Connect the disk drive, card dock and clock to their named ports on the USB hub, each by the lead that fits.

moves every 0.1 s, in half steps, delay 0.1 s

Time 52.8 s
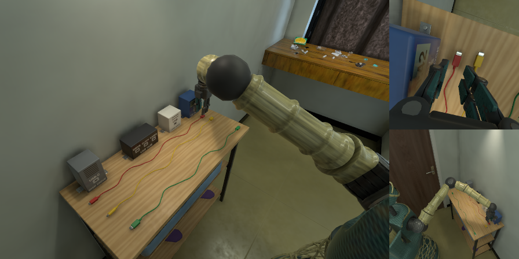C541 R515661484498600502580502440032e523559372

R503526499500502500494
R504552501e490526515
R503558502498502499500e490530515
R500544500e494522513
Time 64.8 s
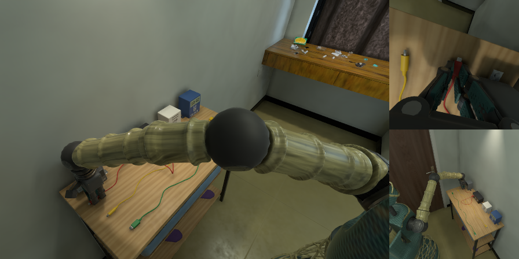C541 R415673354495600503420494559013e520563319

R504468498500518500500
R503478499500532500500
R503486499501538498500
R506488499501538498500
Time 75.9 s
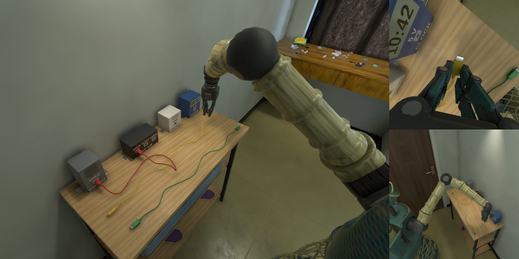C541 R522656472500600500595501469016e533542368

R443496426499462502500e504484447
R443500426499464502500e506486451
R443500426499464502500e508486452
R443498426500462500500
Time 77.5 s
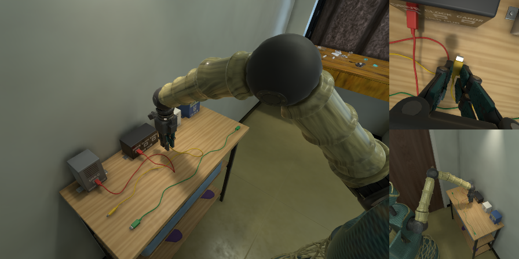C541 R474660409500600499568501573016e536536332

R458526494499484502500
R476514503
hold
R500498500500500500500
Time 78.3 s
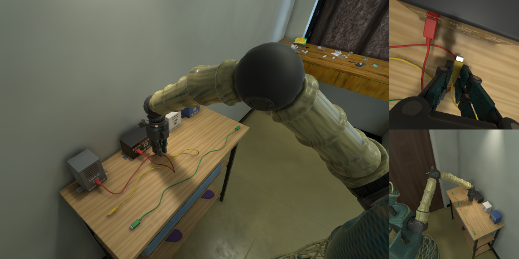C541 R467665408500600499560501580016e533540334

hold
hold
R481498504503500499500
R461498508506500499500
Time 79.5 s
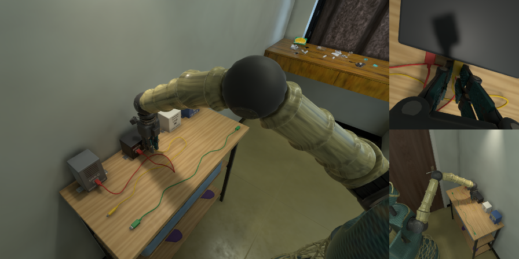C541 R457665412500600501560499580016e528546336

R485500512
R484500513
R484500513
hold
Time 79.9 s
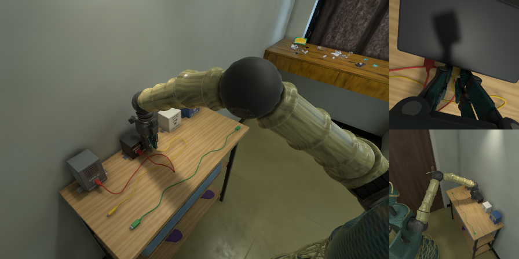C541 R455664413500600501560499580016e527548338

R494500506
R501500498
R503500499
R501500498
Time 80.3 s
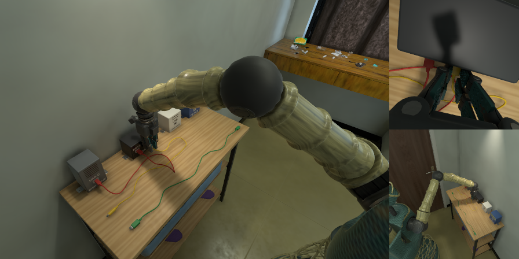C541 R455665413500600501560499580016e527547338

hold
hold
R503500499500500500514
hold
hold
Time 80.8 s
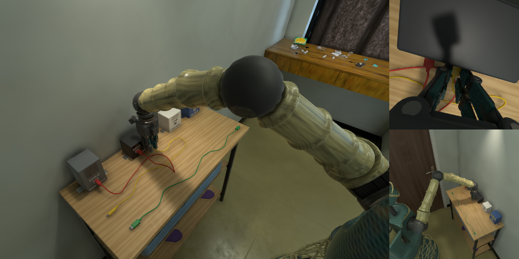C541 R456665413499600501560499580022e527547337

hold
R503484495
R509460487
R512446474500492500500
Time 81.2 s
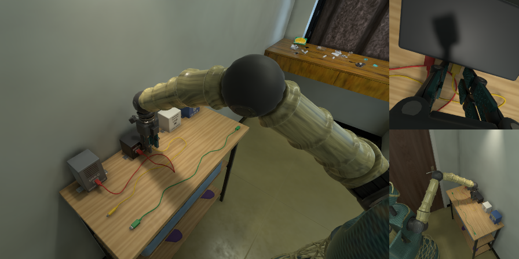C541 R456663413499600501560499580030e528546337

R509448465500478500503e527468474
R502462458501468498500
R493478450501464498500
R486488445500464500500
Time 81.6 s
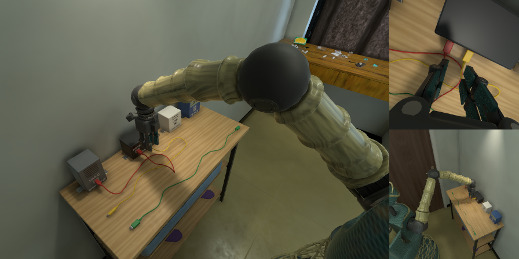C541 R457653405499600502545499589033e534539332

R483496443498464499500
R479498445498464499500
R479502445500464500500
R477502444499464502500e504496486
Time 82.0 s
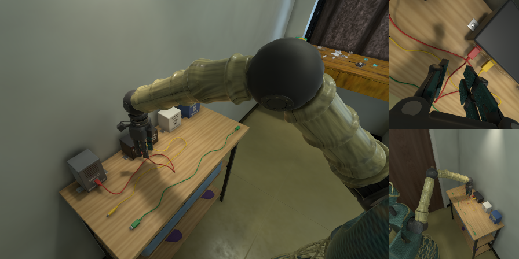C541 R453652393500600501520499598033e536536329

R479502445500464500500
R478502447500464500500
R476504446498464499500
R478502447498464499500
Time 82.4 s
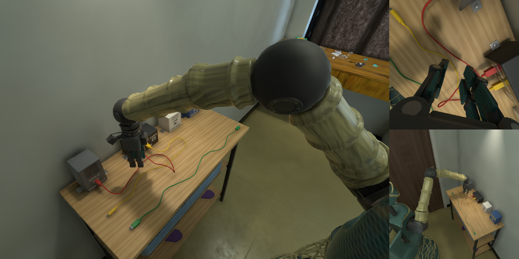C541 R449653381499600501493499600033e537536326

R476502446499462502500
R476504446499462502500e499502490
R476504446500464500500e498506489
R476506446500464500500e497506493
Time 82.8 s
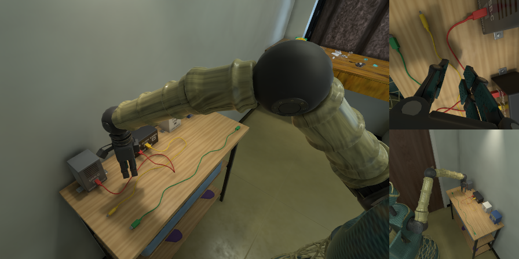C541 R444654370499600500465499594033e537536325

R478506447500464500500e496506495
R479508448500464500500e495506497
R478512447500464500500e492508497
R478516447498464499500e491512496
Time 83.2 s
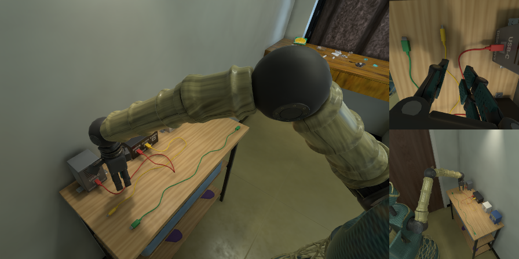C541 R439656358500600501441499581033e537537323

R479518448497464501500
R483520450499464502500
R485522457500468500500
R488518468500476500500
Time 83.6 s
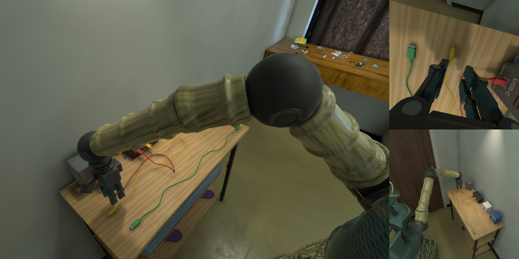C541 R435660347500600500422500562033e535540323

hold
hold
R503498499
R501500498
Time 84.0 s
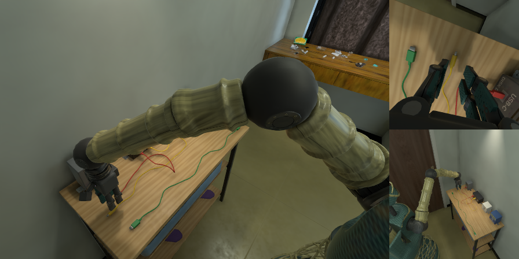C541 R434662345500600500417500556033e533541322

R502514497500500500492
R506538494
R507554493
R503554495498502499500e483524496
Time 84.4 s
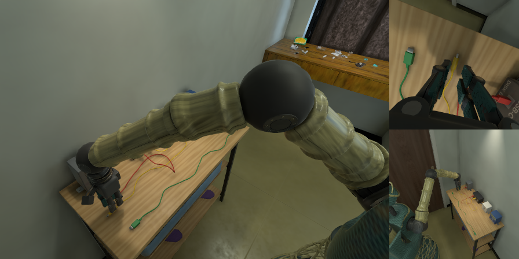C541 R434667344500600500417500556025e532543322

R501536498
R501516498
R501504498
hold
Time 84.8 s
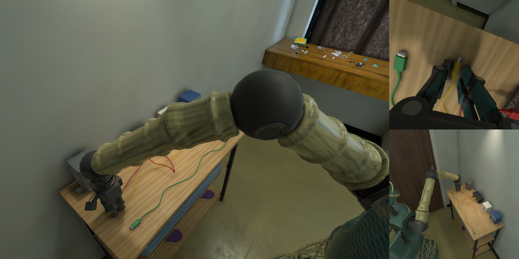C541 R435674343500600500418500557025e530546322

hold
R500504500500500500475
hold
R501504498
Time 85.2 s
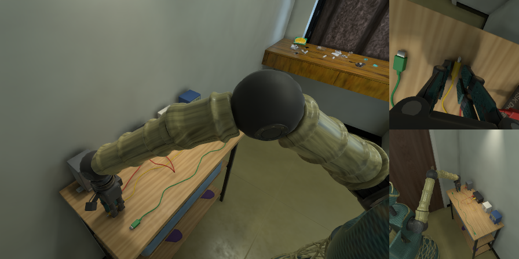C541 R434674343500600500418500557016e530546322

hold
hold
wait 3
R503470499500504500500
R505438503500512500500
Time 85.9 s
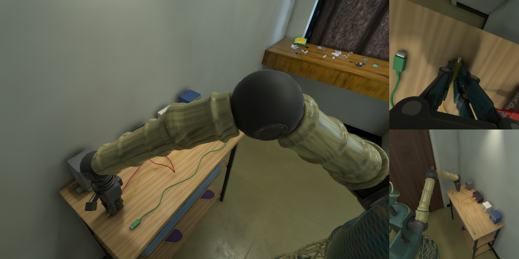C541 R435674343500600500418500557010e530546322

R514414522500524500500
R532418543500532500500e537454498
R547446567498536499500e534458506
R557476584499536497500
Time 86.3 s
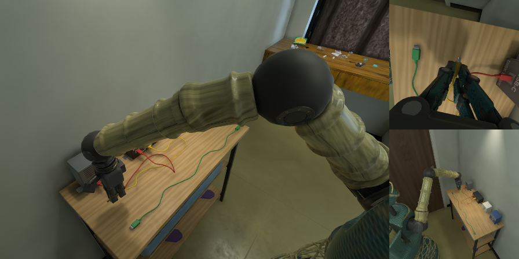C541 R439657350499600500430500571010e537538321

R562494591501536498500
R563498592501536498500
R566498592501536498500
R566500592501536498500e513482523
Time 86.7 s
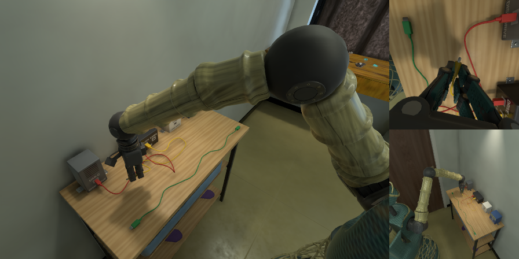C541 R452655369500600499452501588010e542531326

R565502594501536498500e510486521
R562500591501536498500e510488525
R563498590501536498500e509488530
R566500592500536500500e508490532
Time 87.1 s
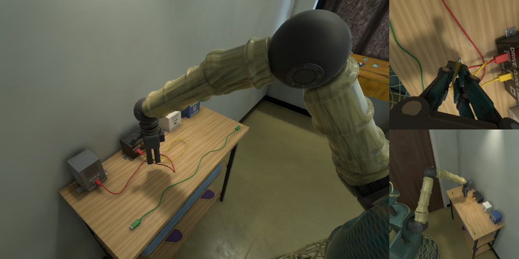C541 R466656389500600499477501597010e544527333

R565500591500536500500e505492532
R565500591501536498500
R563500592501536498500
R565500591501536498500
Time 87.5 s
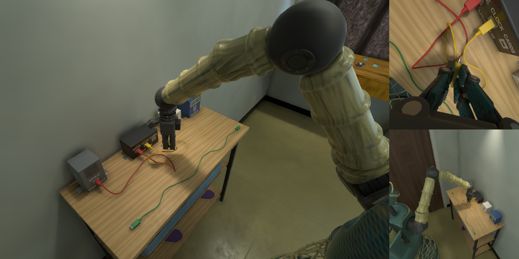C541 R480656409500600499504501600010e546525341

R565500591501536498500
R563500592503536499500e497506537
R565500594501538498500e495508537
R565500591501538498500
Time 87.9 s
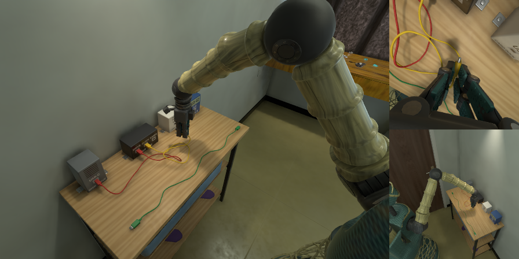C541 R493656430500600499531501595010e546525350

R565500591501536498500
R565500591501534498500
R565500591501528498500e500510555
R565502591501518498500e505510558
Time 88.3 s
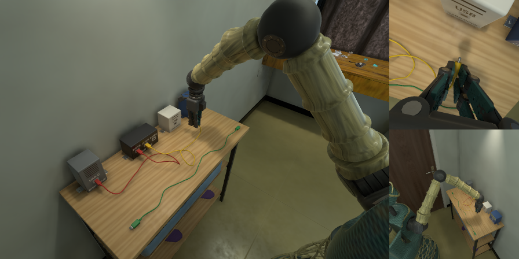C541 R507656450500600499555501583010e546526362

R565504591502510501500e512508568
R563510590
R558526586
R549540578
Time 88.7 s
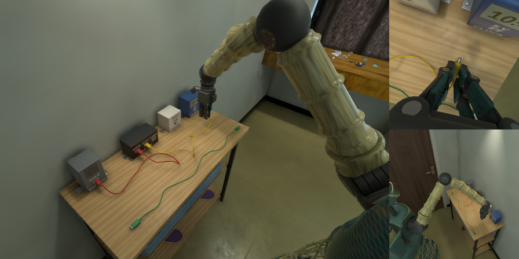C541 R520658469500600499561501580010e549528377

R523540563
R499530545
R490514522
hold
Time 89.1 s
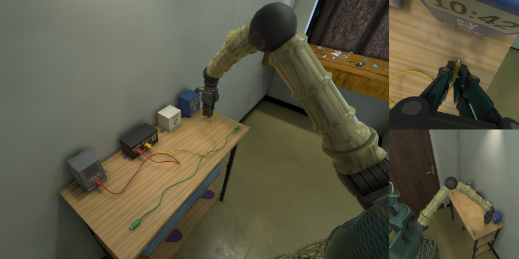C541 R524666482500600499560501580010e550533391

hold
hold
hold
hold
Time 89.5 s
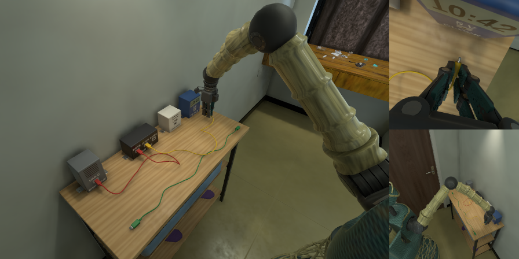C541 R524665482500600500560500580010e549534392

R500500500
R498498499
hold
R500500500
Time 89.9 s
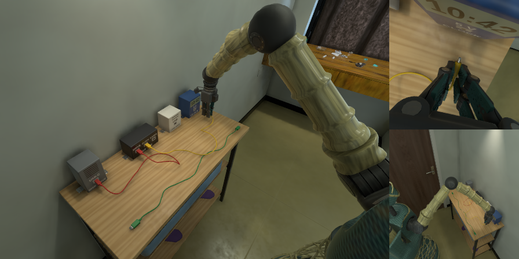C541 R523666482500600499560501580010e549534392

hold
hold
R480494501e484512492
R461492508501502498500e473520490
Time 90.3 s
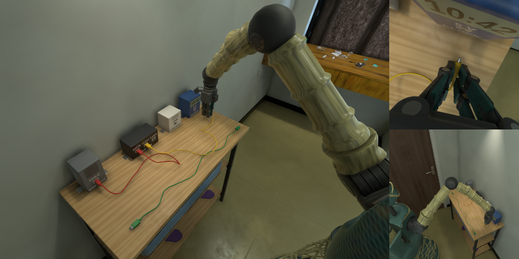C541 R523666482500600499560501580010e549534392

R461494512
R473498516
R484498513
R489498509
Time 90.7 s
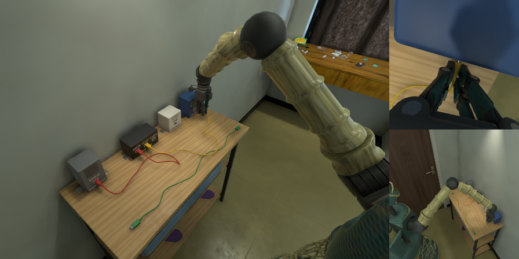C541 R516665485501600500561500579010e545538391

R488498507
R491498506
R491498506
R490498508
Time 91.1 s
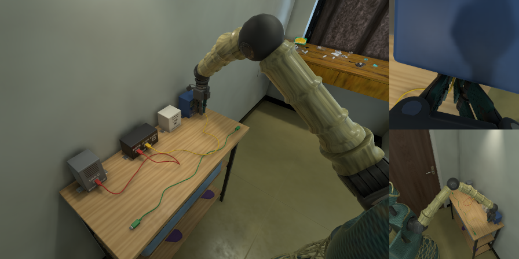C541 R513665487501600500561500579010e544540393

R486498510
R484500513
R486500510
hold
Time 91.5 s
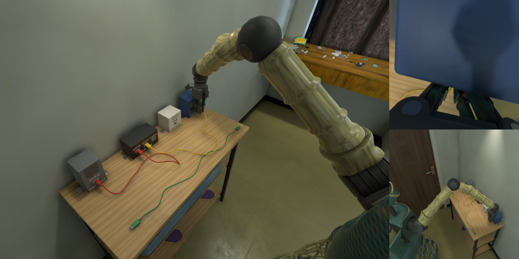C541 R512665488501600499561500579010e543541394

R496500502
R503500499
R504500498
hold
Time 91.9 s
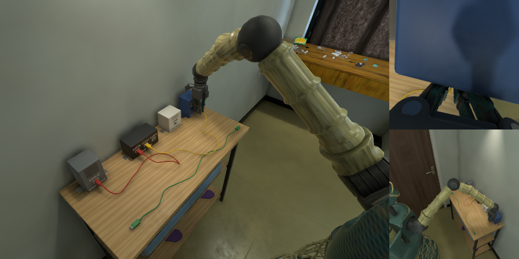C541 R512665488501600500561500579010e544541394

hold
R502500497500500500515
hold
hold
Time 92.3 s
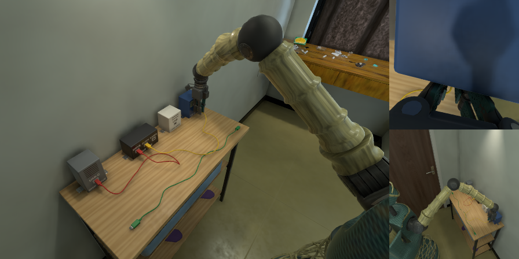C541 R512665488500600500561500579023e544541394

hold
R505486496
R514462490
R521448483500508500507e509472468
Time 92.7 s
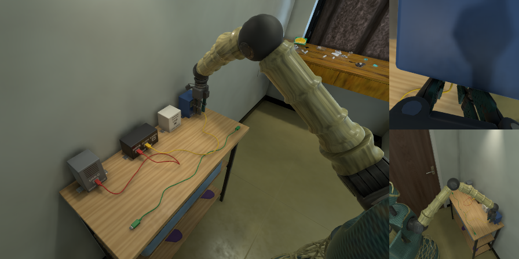C541 R513663488500600500561500579025e544540394

R526452479500520500500
R527464477500528500500
R532474480500534500500
R538484479498536499500
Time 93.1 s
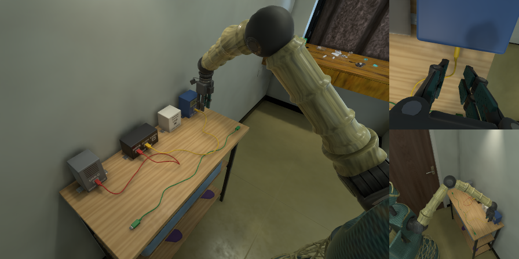C541 R518654484500600500573500569032e546534386

R540488476499536497500
R539492473501536498500e489496466
R541498474500536500500e488498468
R542502477500536500500
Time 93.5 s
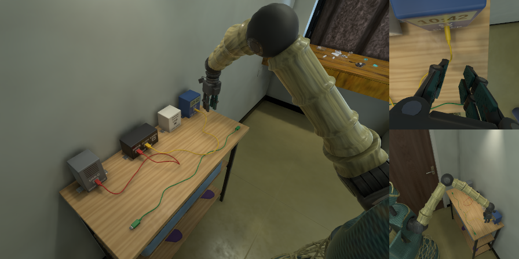C541 R527652479500600500589500547032e545532379

R542502477500536500500
R540500476498536499500
R542500477499536497500
R542504477501536498500
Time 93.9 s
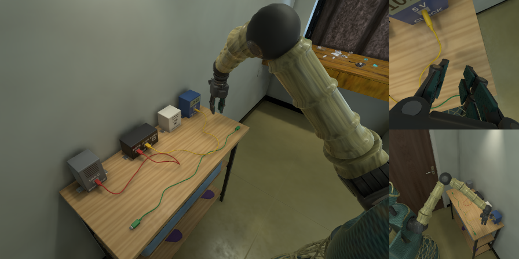C541 R536653474500600500598500521032e544531374

R542504477500534500500
R542504477500534500500e488506478
R542504477500536500500
R540506476501536498500
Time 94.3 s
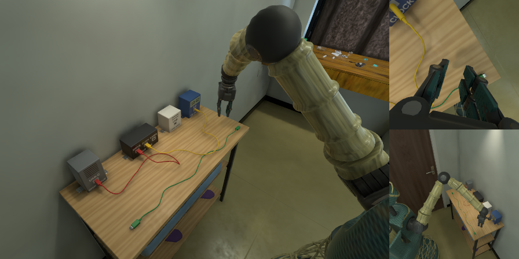C541 R545654470500600500600500495032e542532369

R540508479498536499500
R540510479498536499500
R540514479500536500500e486514486
R539516478501536498500e483516486
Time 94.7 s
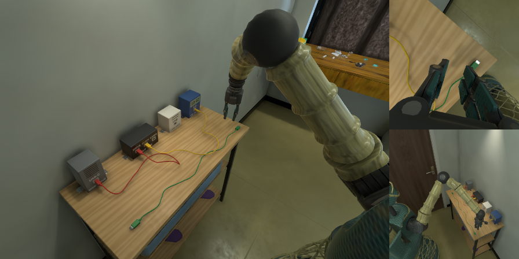C541 R553656465500600500595500468032e540533366

R536518478501536498500e484516492
R535518480500536500500e486514496
R535522480500534500500
R524516485500524500500
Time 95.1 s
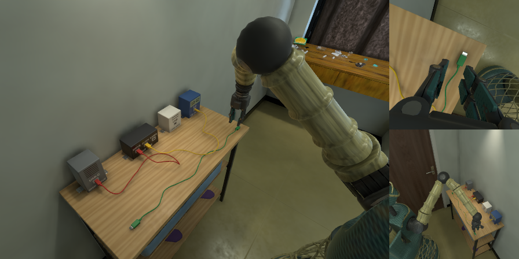C541 R561660461500600500583500444032e537536364

R512508493500512500500
hold
hold
hold
hold
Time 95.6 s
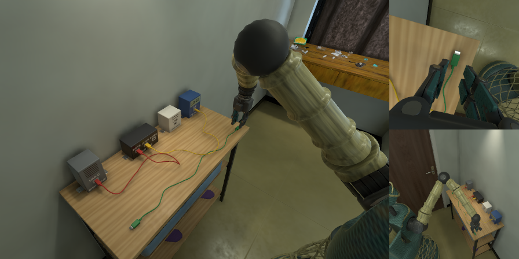C541 R563662460500600500578500437032e536537364

R501498498
R502496497
hold
hold
hold
